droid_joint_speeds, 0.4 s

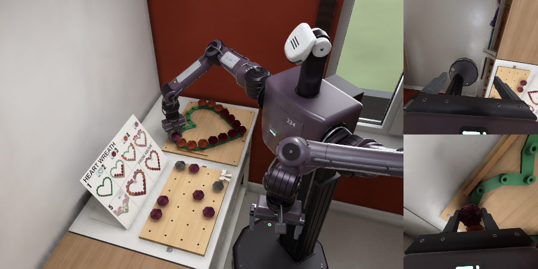R joints 83 94 -118 85 -55 3 -5, 289 -591 29, -1 0 -100, -100 5 1, 49. L joints 165 49 -141 125 -78 42 -165, 371 258 384, 0 0 -100, 72 -70 0, 110. Torso joints 803. Base. Camera 769 614 1213, -34 -65 -67, -87 50 -4

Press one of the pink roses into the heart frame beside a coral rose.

[0.01, 0.06, 0.04, 0.05, -0.04, -0.02, -0.01, 0.46, 0.02, 0.02, -0.01, 0.02, -0.01, 0.00, 0.00, 0.00, 0.001, 0.000, 0.000, 0.000]
